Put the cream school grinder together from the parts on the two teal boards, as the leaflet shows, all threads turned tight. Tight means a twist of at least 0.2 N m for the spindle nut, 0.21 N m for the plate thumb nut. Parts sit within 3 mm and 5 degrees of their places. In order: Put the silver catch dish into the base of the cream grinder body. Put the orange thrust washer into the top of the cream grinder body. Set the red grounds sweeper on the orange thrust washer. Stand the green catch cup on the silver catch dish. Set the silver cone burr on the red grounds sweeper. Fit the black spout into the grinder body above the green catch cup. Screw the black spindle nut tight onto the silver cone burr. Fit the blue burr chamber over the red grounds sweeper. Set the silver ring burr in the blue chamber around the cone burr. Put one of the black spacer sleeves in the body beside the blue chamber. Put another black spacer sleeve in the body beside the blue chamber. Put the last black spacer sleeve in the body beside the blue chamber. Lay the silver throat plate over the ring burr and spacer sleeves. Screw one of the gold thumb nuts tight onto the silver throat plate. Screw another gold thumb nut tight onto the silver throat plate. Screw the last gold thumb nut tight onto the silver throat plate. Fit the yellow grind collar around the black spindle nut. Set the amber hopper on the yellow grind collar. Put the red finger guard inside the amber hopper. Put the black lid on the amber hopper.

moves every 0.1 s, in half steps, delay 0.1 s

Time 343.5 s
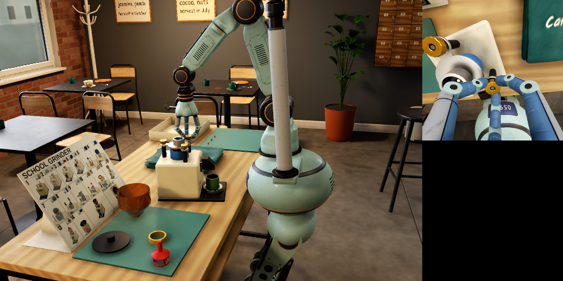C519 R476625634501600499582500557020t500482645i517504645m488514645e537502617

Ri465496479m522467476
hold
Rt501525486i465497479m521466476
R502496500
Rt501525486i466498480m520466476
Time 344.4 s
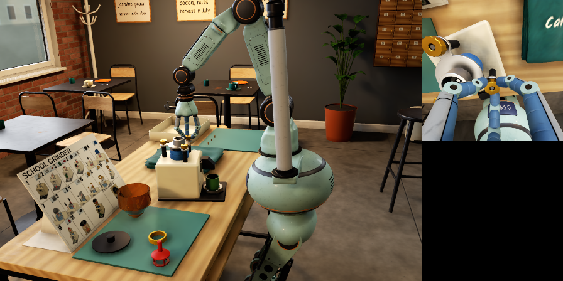C519 R476624634501600499582500557020t500482646i516506645m486513646e537502617

R502496498500520500500t501525485
R502498498500530500500t501525485
R502498498500532500500t501525485i467497480
R499496496500532500500t501525485m521464474
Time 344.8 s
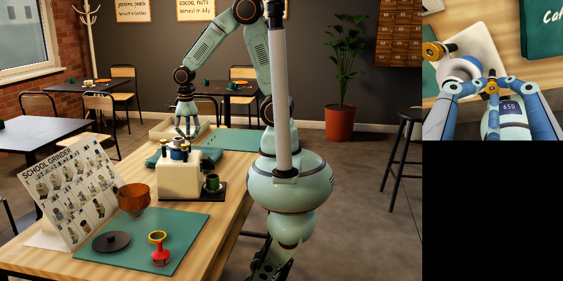C519 R476624634501600499589500545020t500482646i515508645m486512646e537502617

R499498496500532500500t501526485
R500498498500526500500t501526484m521464473
Rt501526485i466498480
Rt501526485
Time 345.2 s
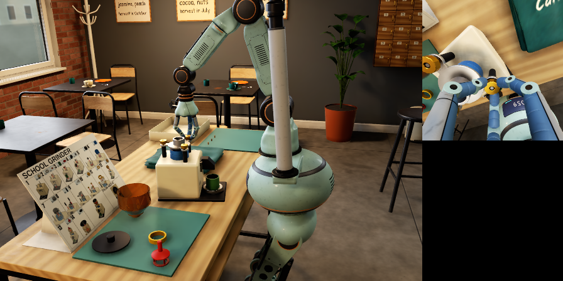C519 R476624634500600499595500530020t500481646i515508645m486512646e537502617

Rt501526485
Rt501526485
Rt501514494i481498492m515480488
Rt500499500i499500500m501500500
Rt500498500i502501500m498501500
R500498498500504500500t500497500i502502500m496500500
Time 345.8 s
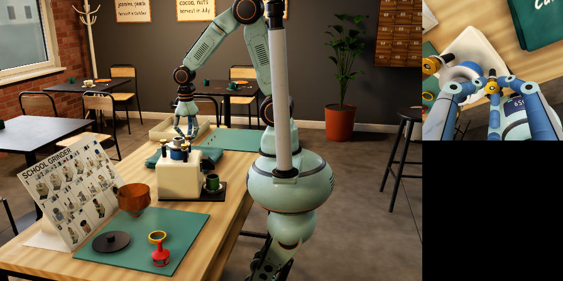C519 R476624634500600499596500529023t500480646i517507646m486514646e537502617

hold
hold
Ri499501499
hold
R500492500
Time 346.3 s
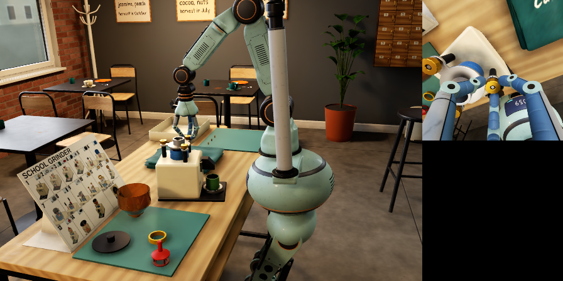C519 R476624634500600499596500527027t500478646i519509646m483514646e538502617

R500478500i498501499
R499464496t500488500i510508500m489505500
R499452492t500479500i519512501m480509500
R494450472500498500500
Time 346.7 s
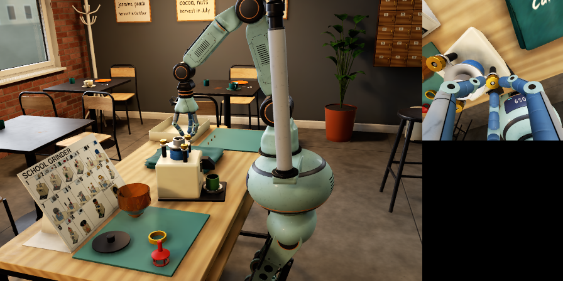C519 R476618633500600499596500527037t500472646i522513645m478516646e543500616

R487456443500494500500t500488500i512507501m488505500
R481464418500490500500
R479476404500486500500m498500500
R479488400498480500500
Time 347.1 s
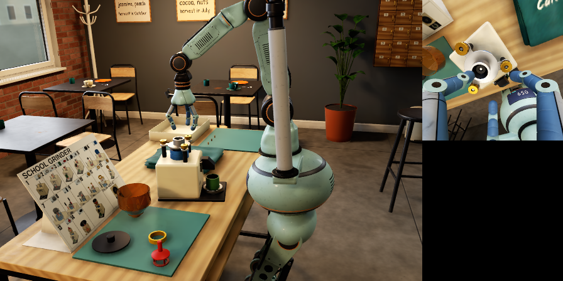C519 R473610622500600499595500531070t500457646i537522646m463522646e546500613

R477500398498476500500i501500500
R477516398498476498500
R477528398498476498500
R479536404498476500500
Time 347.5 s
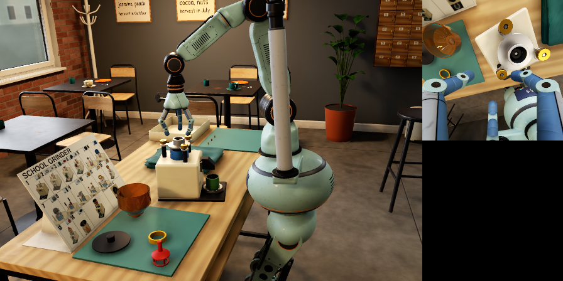C519 R468610597501600500588499548071t500456646i538522647m463522646e539501609

R480544406498474500500
R480552410498474500500
R480556412498476500500
R481560414498476500500
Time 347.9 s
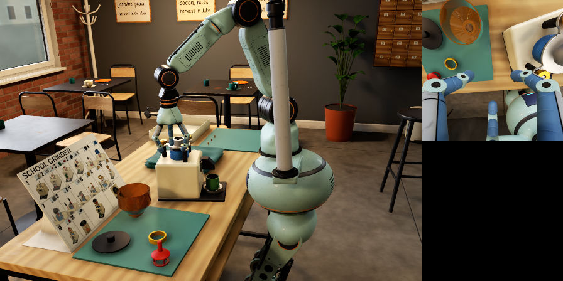C519 R464620577501600500577499564071t500456646i538522647m463522646e527506601

R481564416498474502500
R481566418498474502500
R483568419498474500500
R484568421498476500500
